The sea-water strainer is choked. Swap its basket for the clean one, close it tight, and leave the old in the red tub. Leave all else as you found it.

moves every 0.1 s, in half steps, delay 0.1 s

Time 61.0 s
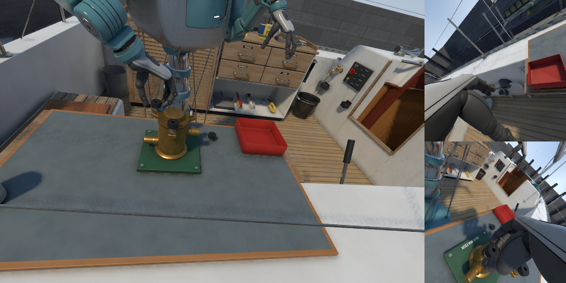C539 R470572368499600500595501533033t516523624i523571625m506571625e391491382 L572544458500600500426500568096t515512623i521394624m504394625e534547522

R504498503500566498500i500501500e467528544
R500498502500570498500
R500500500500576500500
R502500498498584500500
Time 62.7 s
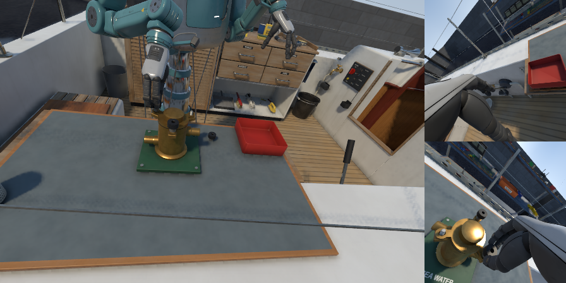C539 R471572368500600500486500401022t515528624i524565625m506566625e416543434 L572544458500600500426500568096t515512623i521394624m504394625e534546522

R500502498500430500500
R500502498500398500500t502521493i499489497m500489496
R500500498500388500500
R500502498500386500500t501522493m500490497
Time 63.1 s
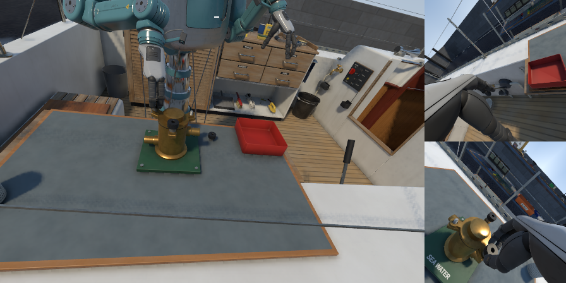C539 R471572368500600500529500404019t516530624i524564624m506564624e401535427 L572544458500600500426500568096t515512623i521394624m504394625e534547522

R500502500502386500500i498490497
R500502500502396500500e453350363
R500502500502412500500
R500502502502424500500
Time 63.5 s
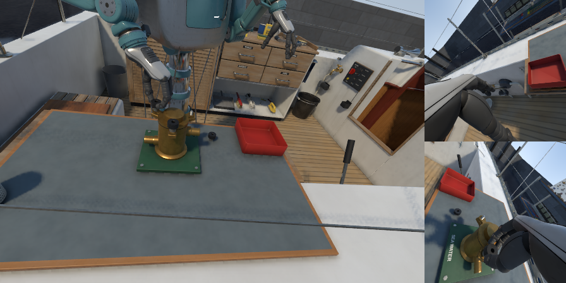C539 R471572368499600500589501455019t515530624i524563625m506564625e383508402 L571544458500600500426500568096t515512623i521394624m504394625e534547522

R500502502502430500500e547378389
R498504498500436500500e544432430
R498502496500440500500e520506481
R498502498500440500500e506560513
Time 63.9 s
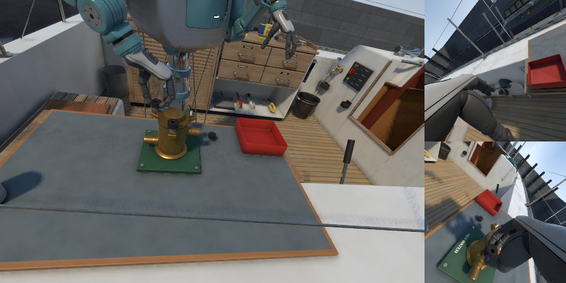C539 R471572368499600500600501506019t515529624i524563625m506564625e390484381 L572545458500600500426500568096t515512623i521394624m504394625e534547522

R500504500502430500500e514582516
R500504500502414500500
R500504502502398500500
R500504502500390500500
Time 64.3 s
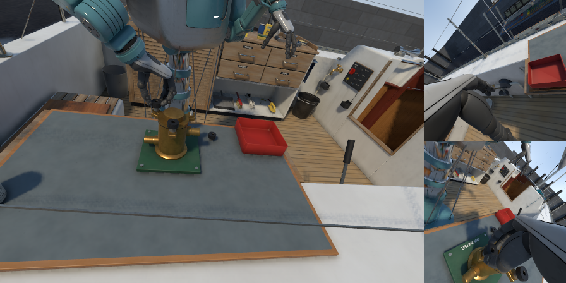C539 R471572368500600500584500555019t516530624i524564625m506564625e394498382 L572544458500600500426500568096t515512623i521394624m504394625e534547522

R500502502500402502500t501513496i499494498m500494498
R500502502500440502500t500502500i500499500m500499500
R500502502500480502500t500499500i500501500m500501500
R500502500500512500500t500499500i500502500m500502500
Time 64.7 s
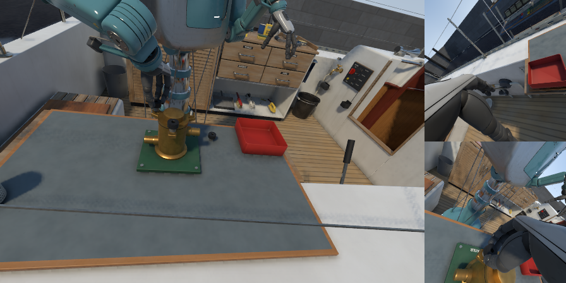C539 R471571368500600500534500594020t516529624i524564625m506564625e407508378 L572545458500600500426500568096t515512623i521394624m504394625e534547522

R500502500500542500500t500499500i500502500m500502500
R498502500500574500500t500499500i500503500m500503500
R498500502500596500500t500495500i500505500m500505500
R500500500500600500500t500494499
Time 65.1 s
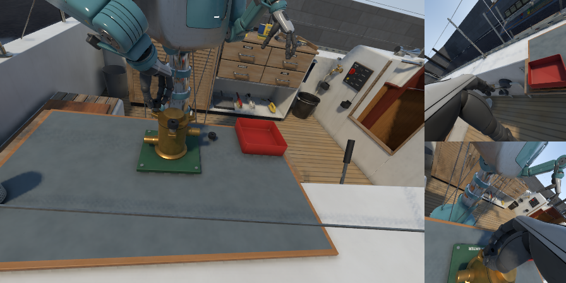C539 R471572368500600500559500581025t516527625i524567625m506567625e401505380 L572545458500600500426500568096t515512623i521394624m504394625e534547522

R500500498500596500500t500496500
R500500498498586498500t500499500
R502498502500576498500m501501500e471462514
R505498505500574498500e466528549
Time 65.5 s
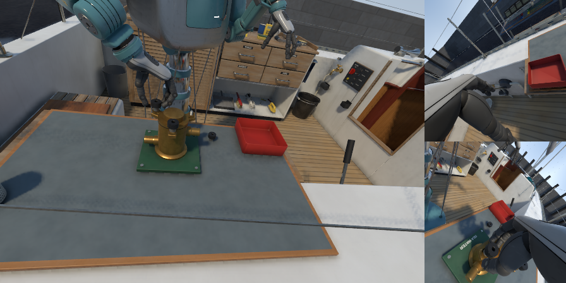C539 R470572368499600500597501523034t515522624i524571625m506571625e390489382 L572544458500600500426500568096t515512623i521394624m504394625e534547522

R502500502500578498500
R500500498500582498500
R500500498498590500500
R502500498498600500500
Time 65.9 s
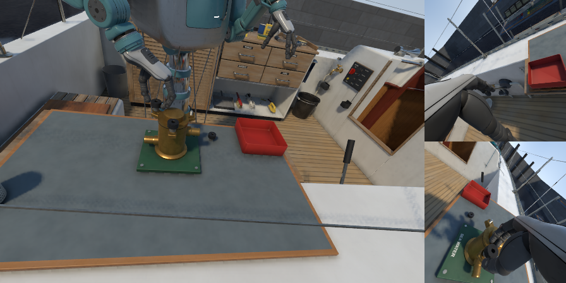C539 R471572369500600501595500468034t515522624i524571625m507572625e383502398 L572544458500600500426500568096t515512623i521394624m504394625e534547522

R502500498498606500500
R500500498498606500500
R502500500500606500500
R502500502500606500500t500501500
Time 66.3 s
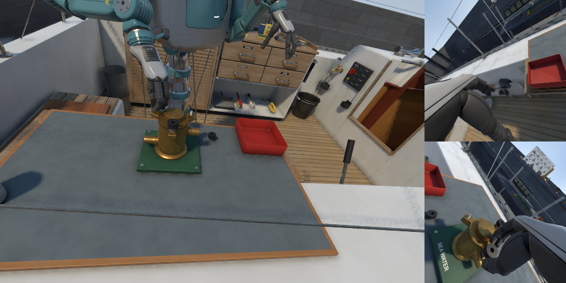C539 R471572368500600500547500412034t515522624i524571625m507572625e394530423 L572544458500600500426500568096t515512623i521394624m504394625e534547522

R504500503500584502500t500505500i500496500m500495500
R504500503500548502500
R502502500500520502500t500505500i500496500m500495500
Rt500504500i500496500m500495500
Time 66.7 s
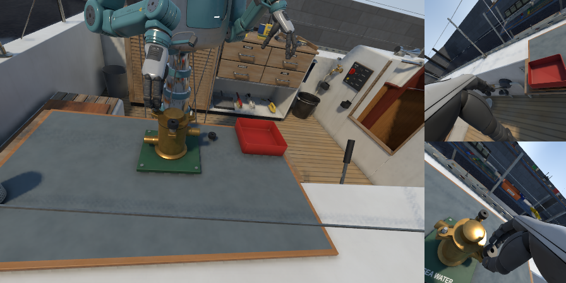C539 R471571368500600500488500401027t516526624i524568625m507568625e416543434 L572545458500600500426500568096t515512623i521394624m504394625e534547522

Rt500499500i500496500m500496500
Rt500504499i499499500m500498499
Rt501513496i499496498m499495497
R500500500500470500500t502522493i498492497m499491496
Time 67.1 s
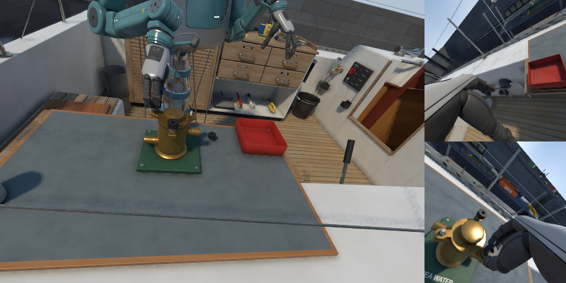C539 R471572368500600500486500401023t516527624i524565625m507565625e417544434 L572544458500600500426500568096t515512623i521394624m504394625e534547522

R500500500500426500500t502523492i499491497m499490496e403456466
R498500498500396500500t501522493
R498500498500386500500
R500500498500386500500
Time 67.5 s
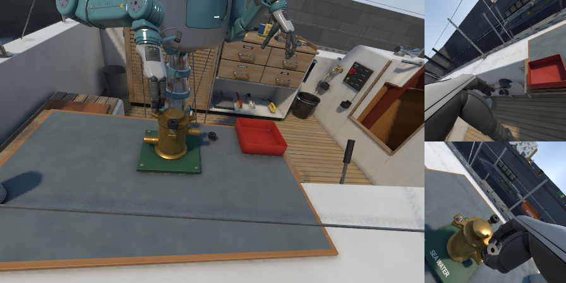C539 R471572368499600500541500409020t517529624i524564625m506564625e401535427 L572544458500600500426500568096t515512623i521394624m504394625e534547522

R500502500502386500500
R500502500502396500500
R500500500502410500500
R500500502502420500500
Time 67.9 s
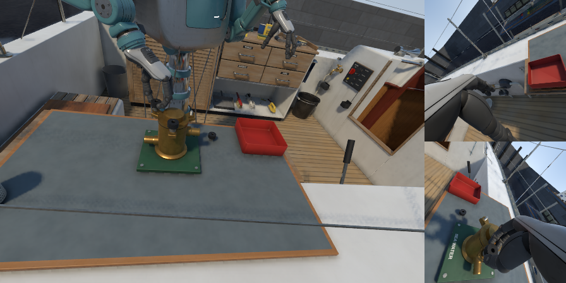C539 R471572368499600500594501465019t516530624i524564624m506564625e383508403 L571544458500600500426500568096t515512623i521394624m504394625e534547522

R500502500502428500500e543384392
R498502498500434500500t500514496i499495499m500493498e539448439
R498502498500436500500t500517495i499494499e520518485
R500502498502432500500t500519494i499492498m500491497e515564508
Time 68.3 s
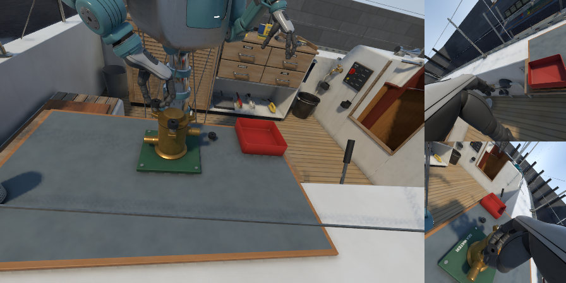C539 R471572368499600499599501516020t516530624i524565625m506565625e389486382 L572545458500600500426500568096t515512623i521394624m504394625e534547522

R500502500502418500500t500521493i499490497m500490496
R502502502502402500500
R502502502502392502500i498490497
R502502502500392502500t500516495i498492498m500491497
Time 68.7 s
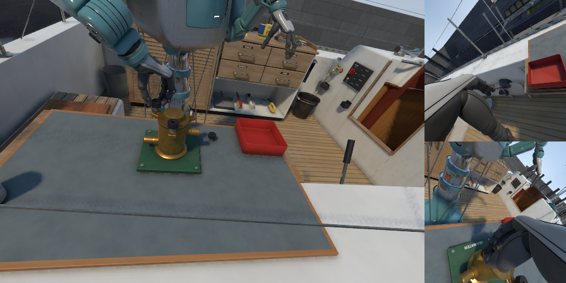C539 R471572368500600500570500571019t516530624i524564625m506565625e396500381 L572544458500600500426500568096t515512623i521394624m504394625e534546522

R502502502500424502500t500506498i500497499m500497499
R502500502500464502500t500499500i501500500m500501500
R500500502500502502500i500501500
R500502502500528500500t500499500i500502500m500502500
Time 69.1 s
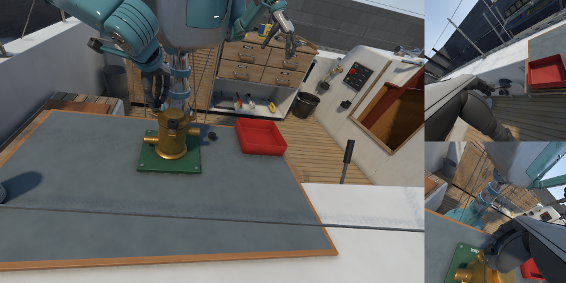C539 R471571368500600500533500594022t516528624i524565625m506566625e408508378 L572544458500600500426500568096t515512623i521394624m504394625e534546522

R500502502500560500500t500499500i500503500m500503500
R500500502500588500500t500496500i500505500m500505500
R500498500500600500500t500495500
R500500498498600500500
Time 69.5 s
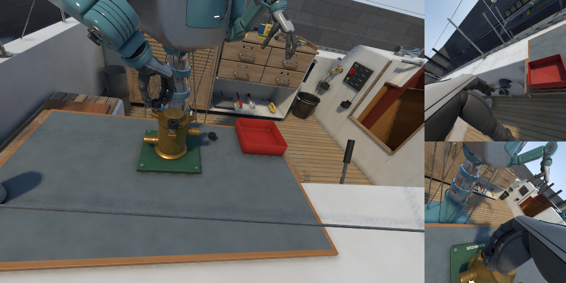C539 R471572368499600500574501567029t516525624i524569625m506570625e399503381 L572544458500600500426500568096t515512623i521394624m504394625e534546522

R500500498498592498500t499498500
R502500502500580498500e471448508
R504500503500572498500e468504534
R502500504500574498500e459560572
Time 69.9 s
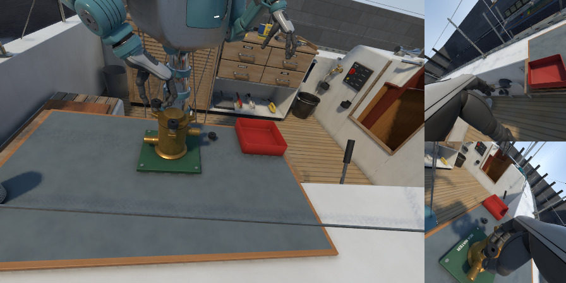C539 R471572368499600500600501509034t515522624i524571625m506571625e389488383 L572545458500600500426500568096t515512623i521394624m504394625e534547522

R500498502500580498500
R500498498500586500500
R501498496498596500500
R501500496498604500500
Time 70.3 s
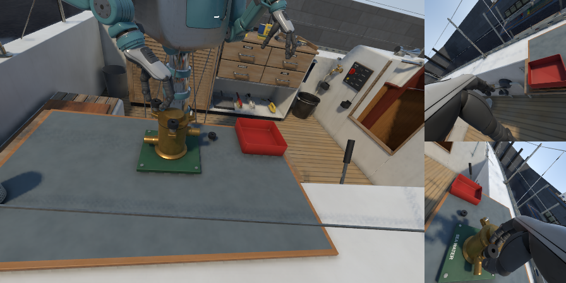C539 R471571368500600501587501451034t515522624i524571625m506571625e383507402 L572544458500600500426500568096t515512623i521394624m504394625e534547522

R500500498498608500500
R500500500498606500500
R502500502498606500500
R504500501500596500500t500504500i500497500m500496500
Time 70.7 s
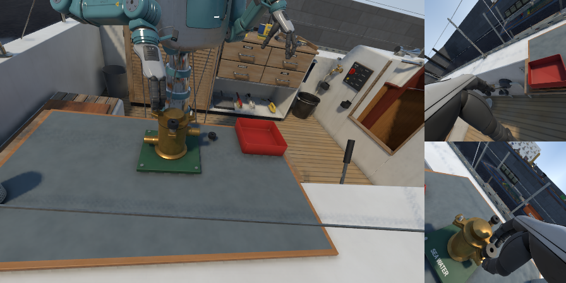C539 R470571368500600500527500404034t515522624i524571625m506571625e398533426 L572544458500600500426500568096t515512623i521394624m504394625e534547522

R504500501500564502500t500505500i500496500m500495500
R502502502500530502500
Rt500504500i500496500m500495500
Rt500503500i500496500m500495500
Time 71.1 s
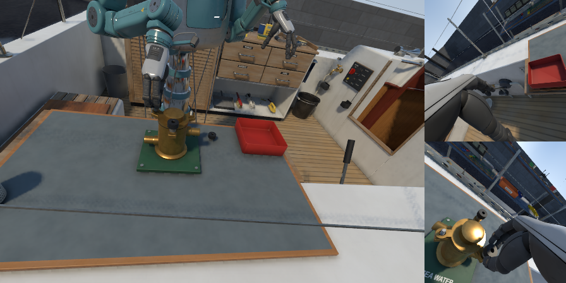C539 R471572368500600500486500401025t515527624i524567625m506567625e417543434 L572544458500600500426500568096t515512623i521394624m504394625e534547522

R502500500500500502500t500503500i500499500
Rt500504499i499499500m500498499
Rt501513496i499495498m500495497
R500500500500486500500
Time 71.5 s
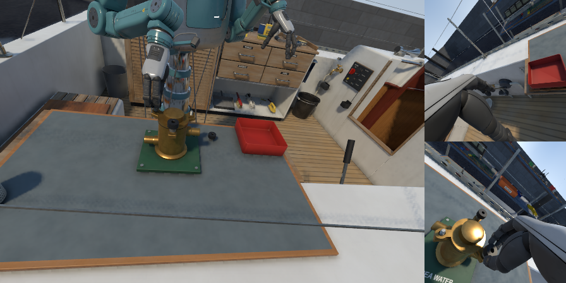C539 R471572368500600500486500401022t515528624i524566625m506565625e417544434 L572544458500600500426500568096t515512623i521394624m504394625e534547522

R500500498500444500500t502514496i499493498m500493497
R500500498500404500500e379436451
R500500498500388500500t501516495m500493497
R500500500502386500500t501518494i499492498m500492497
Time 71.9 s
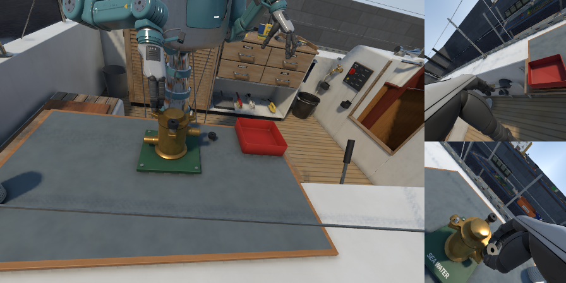C539 R471572368499600500533500406020t516529624i524565625m506564625e404537429 L572544458500600500426500568096t515512623i521394624m504394625e534547522

R500502500502386500500t501520493i498491497m500491496
R500502500502390498500
R500500502502406498500
R500500502502418500500
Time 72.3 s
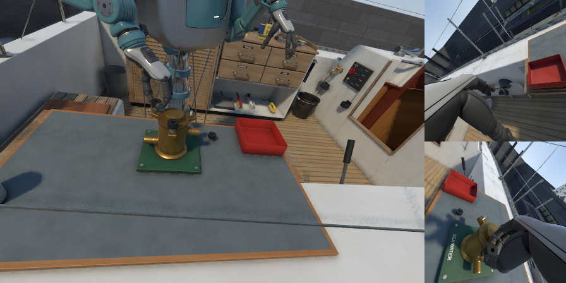C539 R471572368500600500591500459019t516530624i524565625m506564624e384511405 L571544458500600500426500568096t515512623i521394624m504394625e534547522

R500502504502426500500
R500502500500432500500e544420418
R498502498500436502500e528494468
R498500500500436502500e514550502
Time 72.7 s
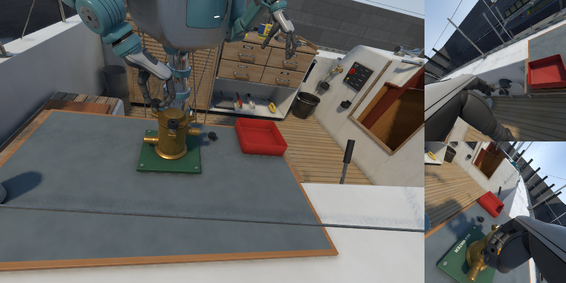C539 R471572368499600499599501511019t517530623i523565624m506564624e389486382 L572544458500600500426500568096t515512623i521394624m504394625e534547522

R500502502502424500500t499519494
R500502502502410500500
R500502504502400500500
R500502504500392502500
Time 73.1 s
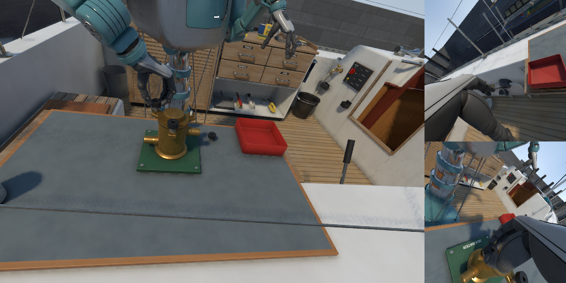C539 R471571368500600500576500565019t516531623i523565624m506564624e394498382 L572544458500600500426500568096t515512623i521394624m504394625e534547522

R500500502500406502500t500511497i499495499m500494498
R500500502500446502500t501501500i500499500m500499500
R500500502500486500500t501500500i500501500m500501500
R500500502500516500500t501499500i500502500m500502500
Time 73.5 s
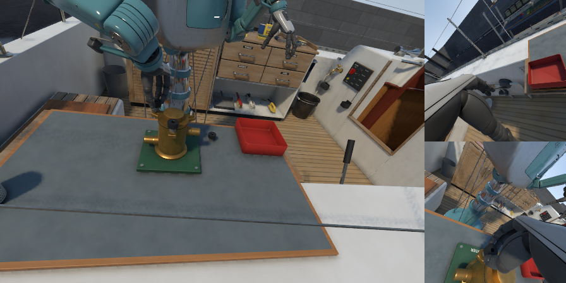C539 R471571368500600500533500594021t515529624i524566625m506564625e407508378 L572545458500600500426500568096t515512623i521394624m504394625e534547522

R500500502500544500500t500499499i500503500m500503500
R500502502500576500500t501499499i500503500m500503500
R500500500500598500500t501498500m500503500
R500498500500602500500t501498500i500500499
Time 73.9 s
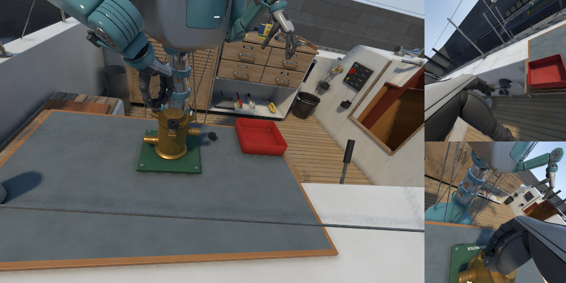C539 R471572368499600500568500574027t516526623i524569625m506568625e401504380 L572544458500600500426500568096t515512623i521394624m504394625e534547522

R500498498498596498500t500497500i500501500m500502500e449422510
R502500500498588498500t499497501e458454521
R504500501500582498500i500502501m500502501e463504541
R502498502500580498500e462548567
